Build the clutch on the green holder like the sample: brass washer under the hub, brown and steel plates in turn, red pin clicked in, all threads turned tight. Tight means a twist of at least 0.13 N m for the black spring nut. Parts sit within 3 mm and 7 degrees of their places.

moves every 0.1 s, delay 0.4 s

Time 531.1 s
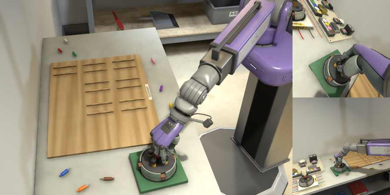C542 R516725430500600500420500440000t514541621i524563623m505543617r492529564l483531556e550672470

R500499500500512500500
R499499499499514500500
R499499499500511500500i495469487
R499499500500508500500
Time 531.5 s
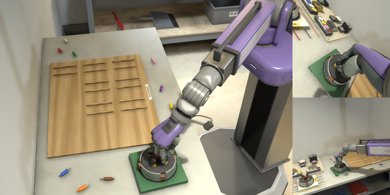C542 R516725430500600500416500446000t514541621i524563623m505543617r492529564l483531556e552672469

R499499500500506500500
R499499500500506500500
R499499500500506500500
R499499500500509500500
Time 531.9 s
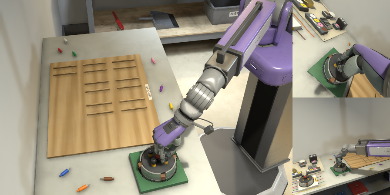C542 R516725430500600500409500459000t514541621i524563623m505543617r492529564l483531556e554672466

R499499500500513500500
R499499500500514500500
R499499500500511500500
R499499500500508500500
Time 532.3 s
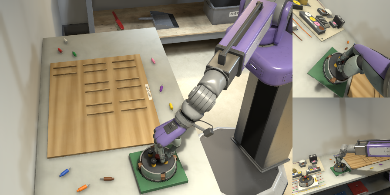C542 R516725430500600500406500466000t514541621i524563623m505543617r492529564l483531556e554672464

R499499500500506500500
R499499500500506500500
R499499500500506500500t511538475i495468487
R500499501500499500500
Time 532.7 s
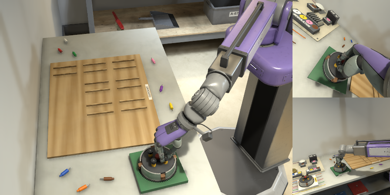C542 R516725430500600500402500481000t514541621i524563623m505543617r492529564l483531556e556672460

hold
hold
hold
hold
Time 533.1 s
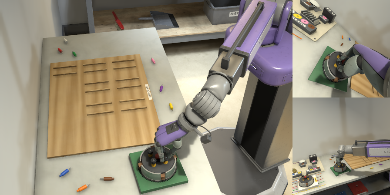C542 R517725430500600500401500488000t514541621i524563623m505543617r492529564l483531556e556672458

Rt508528484i495477492m499494495r500500499
Rt502509497i499493499m500498499
Rt500499500i501500500m500501500r499500500l499500500
Ri502500500r499500500l500500499
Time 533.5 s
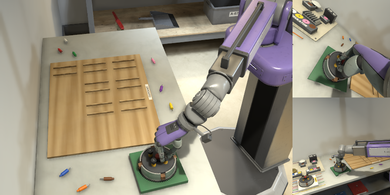C542 R517725430500600501401500485000t514541621i525563623m505543617r492529564l483531556e556672459

Rt499500499m500501500r500500499l501500500
Rt499500499i500501500m500502500r501500500l501500500
Rt499498499i500503500m500504501
Rt499493500i500506499m501513503r500500503l500499504
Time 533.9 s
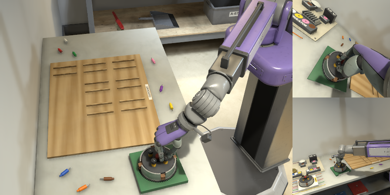C542 R516725430500600501401500486000t515539621i523565623m506543617r492529564l483531556e556672460

Rt500491500i499508499m501520505r499501507l500500508
Rt501491501m501525506r499500505l500500508
R499500500i500502500m501527507r499500506l500502509
Ri500499500m500515503r500500505l500501506
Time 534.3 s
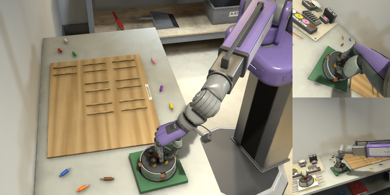C542 R517725430500600501401500486004t514536621i525567623m505544616r493529564l483531556e556672459

Ri500498500m500515503r500501503l500501503
Ri500497500m501515504r500501502l500501502
Ri500497500m501516504r500501502l500501502
Ri500497500m501517505l500501502
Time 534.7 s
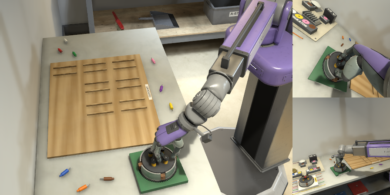C542 R517725430500600501401500486025t515528621i524574623m506562620r492529571l483530563e556672459

Rm501518505r500501502l500501502
Rm501519505
R497499501m501520505l500500502
R497493501500501500500m501521505
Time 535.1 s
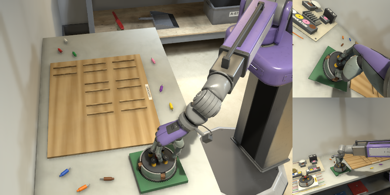C542 R517725430500600501401500486027t515526622i524571623m506564620r492530576l482532568e556672459

R496487504500504500500
R493487514499511500500m501517503
R492490524499516500500m500492498
R493499525500516500500m500485497
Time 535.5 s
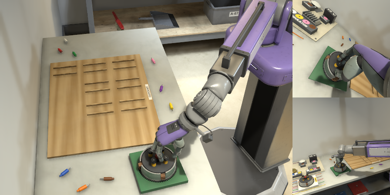C542 R517724430500600501401500486027t515526622i524569623m506565621r492531578l482532570e556671459

R495505518500512500500m499486497
R497506510
hold
R500500502m500499500
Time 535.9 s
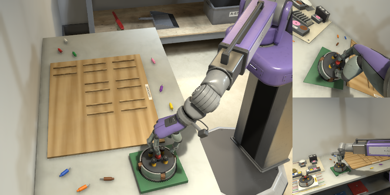C542 R515720434500600500400500499036t515526622i524569623m507583626r492531578l482532571e555668461

hold
R500500501500501500500
hold
R500499501
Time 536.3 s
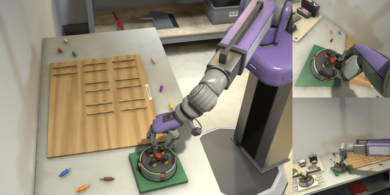C542 R513722439500600499400500509029t515526622i524569623m506570623r492531578l482532571e554669462

hold
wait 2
R500501501
R501503502500499500500
R501504502
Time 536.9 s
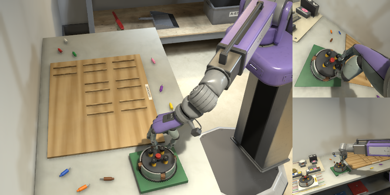C542 R513722439500600500401500510028t515526622i524569623m506569623r492531578l482532571e554670462

R501504502
R501504502
R501504502
hold
R500501501
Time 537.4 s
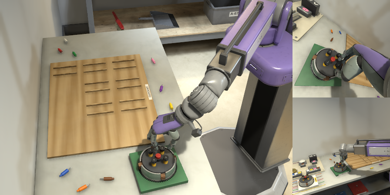C542 R514723439500600500400500509028t515526622i524569623m506569623r492531578l482532571e555670462

hold
hold
hold
Rt500503500i500499500m500497500
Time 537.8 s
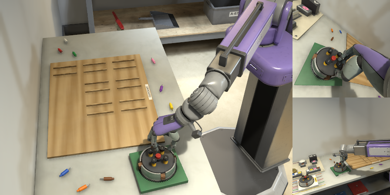C542 R514725439500600500400500509028t515526622i524569623m506569623r492531578l482532571e555672462

Rt500505500i500497500m500495500
Rm500495500
Rt500504500i500497500m500495500
Rt500504500i500497500m500495500
Rt500504500i500497500m500495500
Rt500504500i500497500m500495500
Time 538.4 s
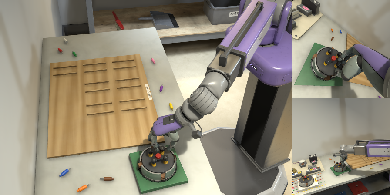C542 R514725439500600500400500509022t515529622i524567623m506566623r492531578l482532571e555672462

Rt500504500i500497500m500495500
Rt500499500i500496500m500495500
Ri500501500m500494500
R500499501t500502499i499500500m500498499
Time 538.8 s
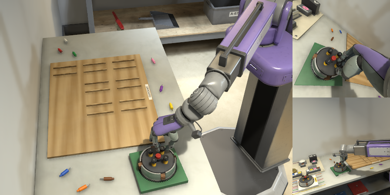C542 R514725439500600500400500509013t515534622i524564623m506560623r492531578l482532571e555672462

Rt502519493i498491498m499491495r500499497l501500498
Rt505535482i497481494m499483489r500499496l501499496
Rt505535481i497481494m499483490r500499496l502499496
Rt506531482i497480493m500490494r500499496l502499496
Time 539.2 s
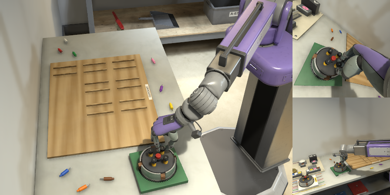C542 R514725440500600500400500509011t515533622i524563623m506555624r492531578l482532571e555672462

Rt507532481i496476492m500493496r500499496l502500496
Rt509534478i495474490m500492494r500499496l501499496
R499499501500501500500t510535476i493473489m500491493r500499496l501499496
R499499500500502500500t511539474i491471488m499487492r500499496l500499496
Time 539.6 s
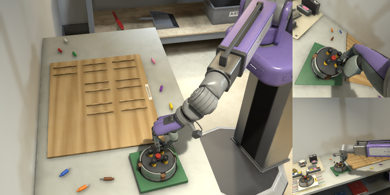C542 R514725440500600500400500509000t513540620i524563623m505545617r492531575l483531567e555672462

R499499500500504500500m499487493r500499496
R499499501500505500500r500499496
R499499501500507500500t511539474r500499496l500501499
R499499500500508500500
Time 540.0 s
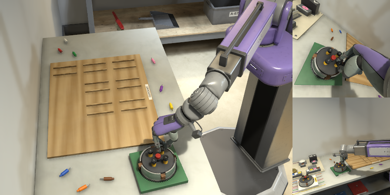C542 R514725440500600500400500510000t513541620i526562623m505544617r492529571l484530561e555672462

R499499500500510500500
R499499500500510500500t510541473i493470487m499489492r500501498l500501499
R499499500500510500500
R499499500500511500500
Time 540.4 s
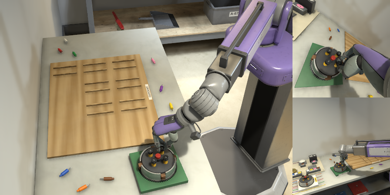C542 R514725440500600500402500517000t514540621i525562623m505542618r492528567l483530558e555672461

R499500500500512500500i493469487r499501498l501500500
R499500500500514500500
R499499500500516500500
R499499500500518500500
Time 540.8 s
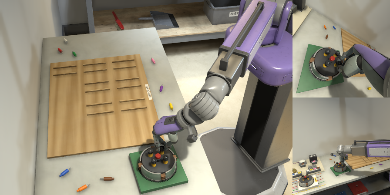C542 R514725440500600500405500530000t514540621i526562623m505541618r492529565l483531557e555672457

R499499500500518500500
R499499501500518500500t511540472
R499499501500519500500
R499499501501516500500
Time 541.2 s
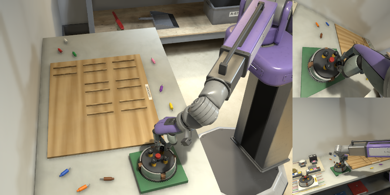C542 R514725439500600500412500548000t514540621i524563623m505541618r492529564l483531556e553672452

R499499501501512500500
R499499501500508500500
R499499501500507500500
R499499501500506500500
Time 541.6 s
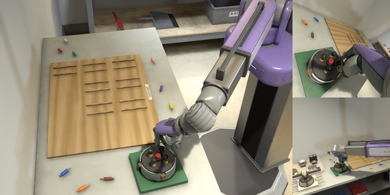C542 R515725439500600500426500567000t515540621i524563623m505541617r492529564l483531556e550672446

R499499501500507500500
R499499501500509500500
R499499501500513500500
R499499501500517500500
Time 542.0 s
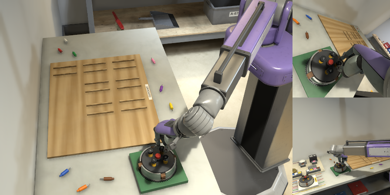C542 R515725439500600501434499575000t515540621i524563623m505541617r492529564l483531556e548672443

R499499501500518500500
R499499501500516500500
R499499501500512500500
R499499502500508500500
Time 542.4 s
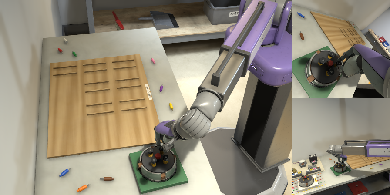C542 R515725439500600501445499583000t515540621i524563623m505541617r492529564l483531556e546672440

R499499502500507500500
R499499502500507500500
R499499501500507500500
R499499501500506500500
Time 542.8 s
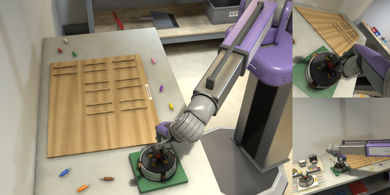C542 R515725438500600501461499592000t515540621i524563623m505541617r492529564l483531556e542673436

R499499502500506500500
R499499502500506500500
R499499502500507500500
R499499502500507500500t512540472i494468486
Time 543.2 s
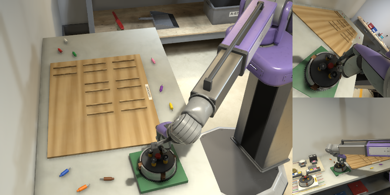C542 R514725438500600501469499595000t515540621i524563623m505541617r492529564l483531556e540673435

R499499502500507500500
R499499502500505500500
hold
hold
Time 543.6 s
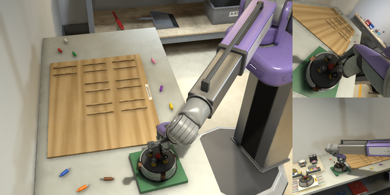C542 R514725438500600501476499597000t515540621i524563623m505541617r492529564l483531556e538673434

R500499501500500500500
hold
Ri493467485
hold
R500499501500500500500
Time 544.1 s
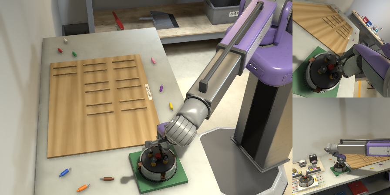C542 R515725438500600501481499598000t515540621i525562623m505541617r492529564l483531556e536673433

hold
hold
Rt512539472
Rt512538475i494468487m498491493
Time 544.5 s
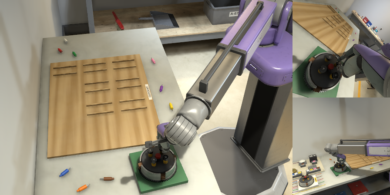C542 R515725438500600501481499598000t515540621i525563623m505540617r492529564l483531556e537673433

R499499502t507519491i496484496m499496497r500500499
R498499503499501500500t501499500i500499500m499501500r500499500l499500500
R498499503499502500500t501498500i501500500m499502500r499500500l499500500
R499499502i501501500m499503500r500501500l501500500
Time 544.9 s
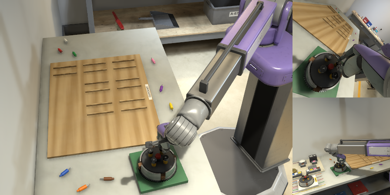C542 R515725438500600501481499598000t515540621i525563623m505540617r492529564l483531556e537673433

Rt501500499i500502500r500501500l501500500
Rt501500499i500502500m499502500
Rt501497499i500505500m500505501r500500501l500500502
Rt501493500i499508500m500516504r500500507l500500508
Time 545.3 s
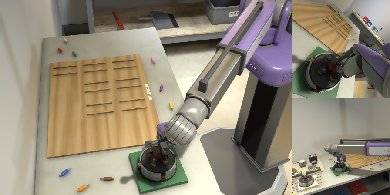C542 R514725438500600500482500598001t515537622i525563623m505541617r492529564l482531556e536673433

Rt500489500i499510500m500521505r500501507l500499508
Rt500492500i499506499m501522504r499501506l500500506
Rt499494501i499502500m503513502r499502505l500500505
Ri500499500m502505501r500501503l500500504
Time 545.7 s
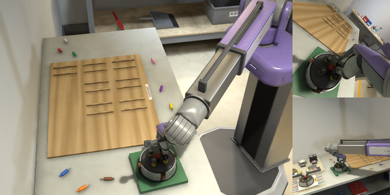C542 R514725438500600500482500598006t515534621i525566623m504545617r492529565l483531556e536673433

Rt499495502i500498500r500501503l500500504
Rt499494502i500497500r500500502l500501502
Ri500497500r500500502l500501502
Rt499493501i500497500l500501502
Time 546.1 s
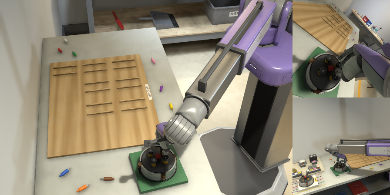C542 R514725439500600500482500598028t516529621i524575623m505569622r491530574l482531565e536673433

Ri500497500l500501502
Rt498492501l500501502
R501497500500497500500
R501493500500493500500t498491502
R501492500500483500500
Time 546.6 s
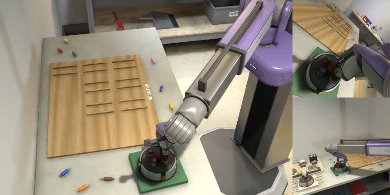C542 R514725439500600500483500598026t516529622i524570623m506569623r492531578l482531569e536672433

R500494500500470500500
R500496501500456500500t500494501
R500497502500447501500
R501497502500444501500t501502499
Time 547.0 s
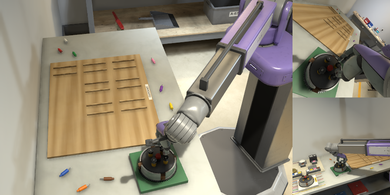C542 R514723439500600500477500597029t514525622i524569623m506569623r492531578l482532570e537671434

R501498503499444501500t501505499
R500498503499452500500t501505499
R499498505499463501500
R499498503500477501500
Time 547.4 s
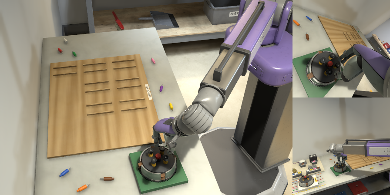C542 R514722438500600501426500568034t514520623i524569623m506569623r492531578l482532570e547670442

hold
R500499501499497500500t500501500
R500499502499499500500
hold
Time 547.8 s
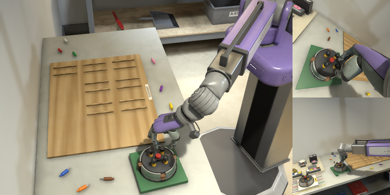C542 R514722439500600501401500515029t515525622i524569623m506569623r492531578l482532570e555670459

hold
hold
R500501501
R500503501
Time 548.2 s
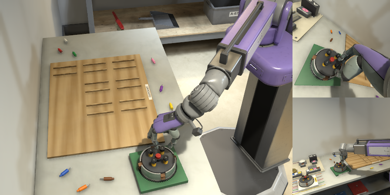C542 R514722439500600500400500509029t515526622i524569623m506569623r492531578l482532570e555669462

R500505501
R500505501
R500505501
R499504501
hold
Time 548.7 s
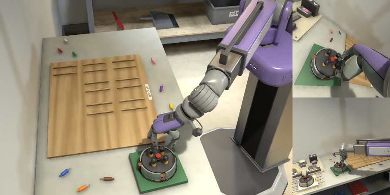C542 R514723440500600500400500509028t515526622i524569623m506569623r492531578l482532570e555670462

hold
hold
Rt500502500i500497500m500498500
Rt500505500i500494500m500495500
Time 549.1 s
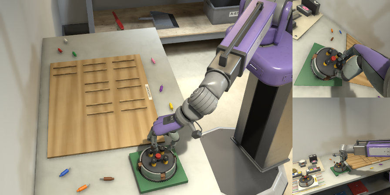C542 R514725439500600500400500509028t515526622i524569623m506569623r492531578l482532570e555672462

Rt500505500i500494500m500495500
Rt500505500i500494499m500495500
Rt500505500i500495499m500495500
Rt500505500i500501500m500495500
Rt500505500m500495500
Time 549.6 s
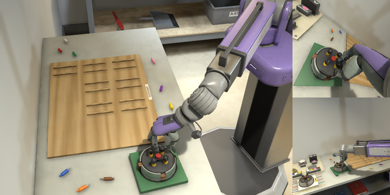C542 R514725439500600500400500509022t515529622i524565623m506566623r492531578l482532570e555672462

Rt500499500m500495500
Rt500499499m500495500
R500500502m500494500
Rt502516495i499494499m500494497r500500498l501500499
